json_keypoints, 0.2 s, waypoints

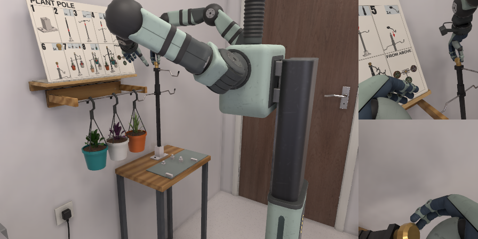R 637 -244 1265, -13 -4 -99, 86 -50 -10, 36, tips 13 15 104, 20 63 105, 6 63 105, -8 34 55. L 493 66 1288, -4 -70 -71, -92 30 -24, 81, tips 13 10 103, 18 -89 104, 3 -89 105, -11 -90 102. Base. Camera -215 917 1333, 51 -82 -26, -85 -52 -1
{"right": {"points": [652.7, -239.7, 1384.1, 612.8, -230.3, 1267.9, 660.8, -257.9, 1262.5], "thumb": [12.6, 15.0, 104.4], "index": [20.0, 63.4, 105.1], "middle": [5.6, 63.1, 105.1], "ring": [-8.1, 34.0, 55.0]}, "left": {"points": [497.3, 149.4, 1374.1, 446.6, 80.4, 1276.1, 539.5, 50.6, 1300.6], "thumb": [12.6, 10.3, 103.3], "index": [17.8, -89.0, 104.3], "middle": [3.3, -89.5, 105.3], "ring": [-10.6, -90.1, 102.1]}, "base": [0.0, 0.0, 0.000]}

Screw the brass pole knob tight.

{"right": {"points": [644.2, -229.6, 1384.3, 613.7, -255.2, 1267.7, 663.3, -230.9, 1262.6], "thumb": [11.8, 15.3, 104.4], "index": [20.0, 64.2, 105.0], "middle": [5.6, 63.9, 105.0], "ring": [-8.1, 34.1, 55.1]}, "left": {"points": [498.3, 147.7, 1374.0, 447.5, 78.4, 1276.3, 540.7, 49.2, 1300.4]}, "base": [-0.5, -0.2, 0.000]}
